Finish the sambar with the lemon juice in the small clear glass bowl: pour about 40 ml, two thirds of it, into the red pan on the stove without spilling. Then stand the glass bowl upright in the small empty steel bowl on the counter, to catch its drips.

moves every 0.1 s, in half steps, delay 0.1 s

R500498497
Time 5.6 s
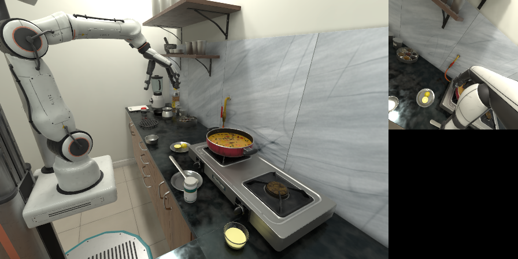C523 R457541498500600500589500546136t521485675i530648677m506649678r482650673l460647646e378493391

hold
Ri501500500m501500500r500485502l500497502
Ri503500500m502500500r501441491l502469509
Ri503500500m503500500r502416458l509424494
Rr503430424l510414454
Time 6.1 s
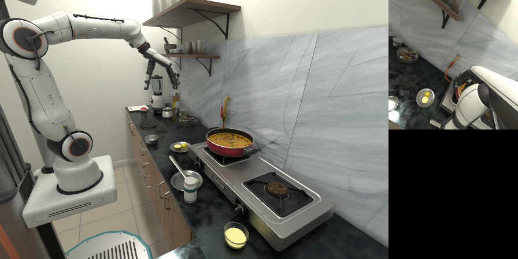C523 R457541498500600500589500546136t521485675i532648677m507649678r483607670l462626654e378493391

Rr501468434l506446436
Rr501495466l501486452
Ri501500500r501500492l500501478
Rt500501500m500499500r501500498
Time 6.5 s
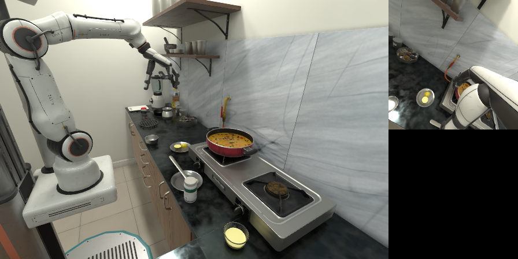C523 R457540498500600500589500545136t521484675i533648677m509649678r485557596l469555591e378493391

R504502493l501501496
R510506485t500502501i500498501m500497500l501501498
R522512471t500501500i500499500m500499500
R533518454500502500500t500502501i500498501m500498500
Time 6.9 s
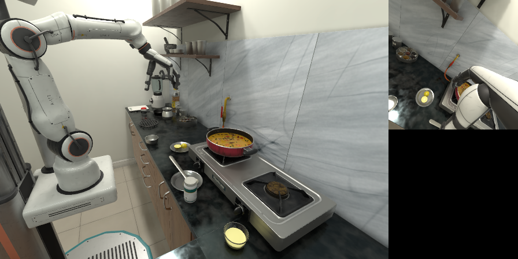C523 R458542496500600500589500546136t521485676i534647677m509647678r486557594l470556585e377493390

R545526437500506500500t500501500
R555532424500508500500t500502501
R559534417501512499500t500501500i500499500m500499500
R559536414500514497500
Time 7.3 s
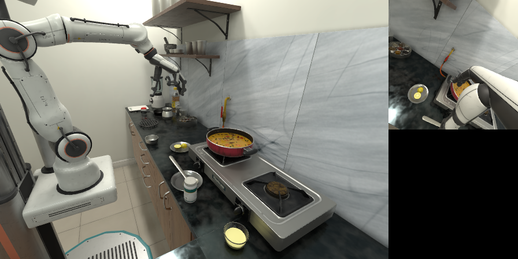C523 R469548483499600500591500542136t521487676i534646678m509646678r486557594l470556585e372494388

R555536416499516499500t500503501i500499500m500499500r500501499
R553536414499520499500t500501500i500499500
R553536414499522499500t500502500i500498500m500499500
R552536413499524499500t500505501i500496501m500496500r500500498l500500498
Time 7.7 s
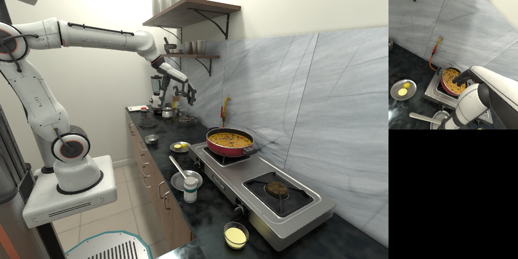C523 R483557462499600502596500528133t522490677i534644678m509645678r486557594l470556585e366495390

R552536416497526497500t500502500i500498500m500498500r500499500l500500499
R552538413497528497500t499500500i500499500r500500501
R550538414496528499500t499500500m500499500r500500501
R549538413496528499500t500499500m500499500l501500501
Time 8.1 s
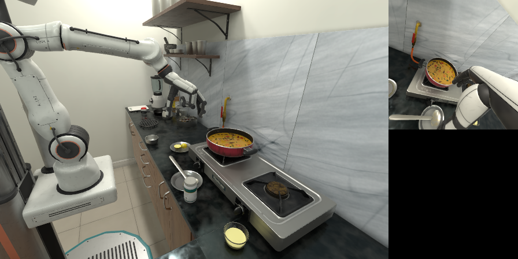C523 R494565443499600501600501508129t521492677i534642678m509643678r486557594l469556584e367494395

R549538413497528497500t500502500i500499500
R548536411497530497500t500506501i500497501m500497500r500500498l501500499
R548538411497530500500t500501500i500499500m500499500r499500500l501500500
R548540411497528500500t500506501i500496500m500495500r500500498l500500498
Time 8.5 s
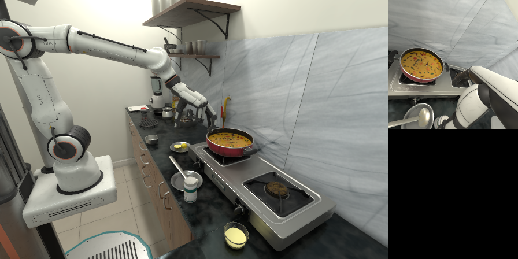C523 R505574424499600502599501486123t521496678i534640679m509640678r486557593l470556584e373493399

R548540414497528497500t500498499i500500499m500498500r500500501l500500501
R546538413497528497500t500503500i500499500m500496500r500501500l500499500
R545540414496526499500t500509501i500496501m500494500r500501497l500501497
R545542414496524499500t500501500i500498500m500498500r500500501l501500500
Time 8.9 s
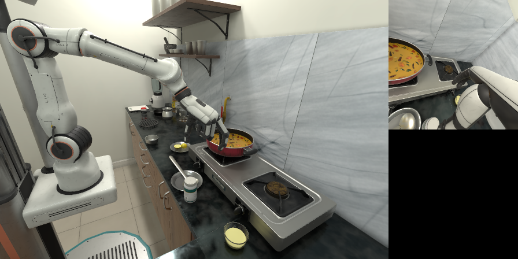C523 R514582407499600502595501469119t521497677i534638678m509637678r486557593l470555584e380492401

R545544414497522497500t500503500i500496500m500498500r500500499l501500499
R546546416497520497500t500493498i500503499m500502500r500500503l501499503
R545548417496518499500t500497499i500501500m500501500r500500501
R543550418496516499500
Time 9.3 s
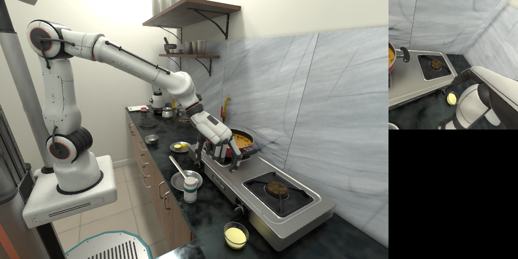C523 R525593386499600501588502453117t521498677i534637678m509635678r486557594l470555584e398493401

R542554420497512497500i500498500
R543556421497510497500i500501500m500499500
R542560423t500501500i500501500
R540562427t500506501i500499500m500497500r500500499l500501499
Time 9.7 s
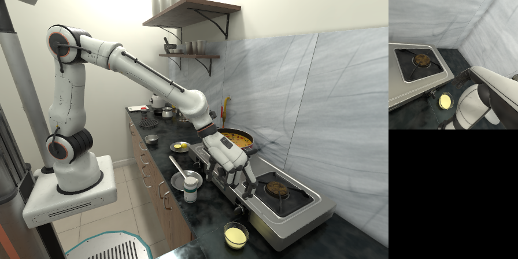C523 R534604371498600501585502447117t521497677i534636678m509635678r486557594l470555585e409496398

R536562437t500501500m500499500r500500501l500501500
R530556448t500504500i500499500m500498500r500500499
R520544463t500498499i500499500m500501500r500500501
R512528478
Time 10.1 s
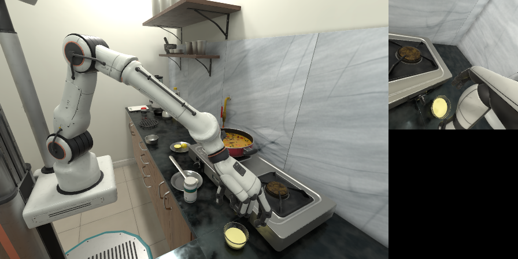C523 R541617358498600501585502447111t521501677i533635678m509633678r486557594l470556585e423501393

R507512490
Rt500499500
hold
R499498501
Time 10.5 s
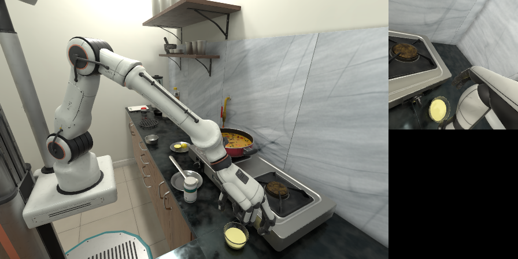C523 R542620355499600500584501446114t521499676i533634678m509634678r486557594l470556585e426503391

hold
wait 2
R497496503
hold
hold
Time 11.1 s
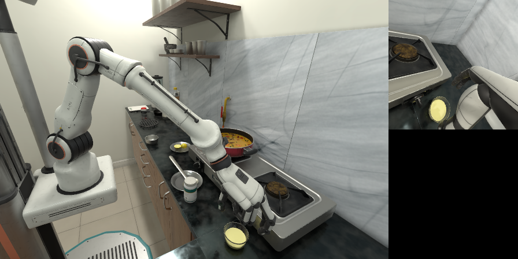C523 R542620355500600500584501446114t521499676i533634678m509634678r486557594l470556585e426503391

hold
R497504500t500503500i500498500m500497500
R496512501t500504501i500499500m500498500r500500499
R493526501t500509501i500497500m500496500r500500497l500500497
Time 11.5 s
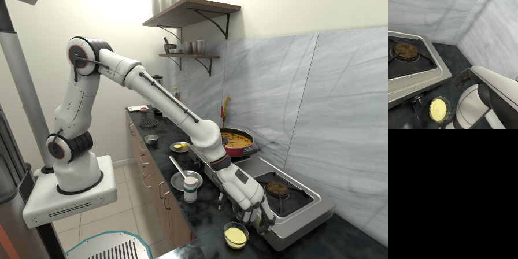C523 R542621356499600500584501446111t521500676i533633678m509633678r486557594l470556585e426503391

R493536501t500505500i500497500m500496500r500500499l500499500
R492548500i500496500m500495500r500500501
R493554501t500502499i500496500m500495500
R493552501t500503500i500496500m500495500
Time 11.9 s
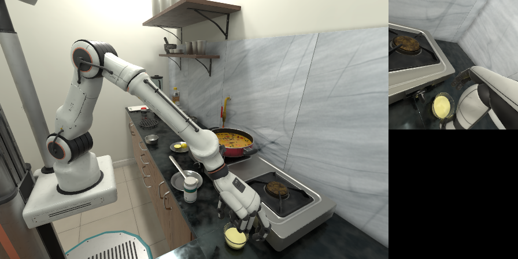C523 R541632356499600500584501447100t521507677i533629678m508627678r486557594l469555585e430506390

R496540501t500503500i500496500
R496528501t500502500i500496500
R497516500t500503500i501500500m501499500r500500499
Rt500508500i500498500m500496500r500500497l501501497
